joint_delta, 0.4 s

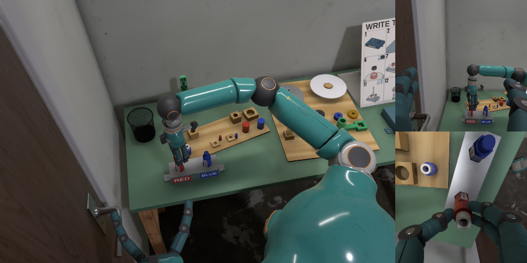R joints 130 34 -81 68 108 -94 -99, 549 14 121, -1 1 -100, -95 32 1, 19, tips 0 -18 145, 12 18 146, -12 19 146. L joints -15 74 98 134 -55 41 -86, 317 295 429, 77 -63 11, -63 -78 -3, 126, tips 0 75 145, 12 -74 147, -12 -74 147. Torso joints 404. Base. Camera 11 456 1068, 45 -46 -77, -76 -65 -6

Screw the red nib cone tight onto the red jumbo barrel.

R529511450511542531982485t500515494i500488496m500487496 L491500507499506497496500 T499 B500500500
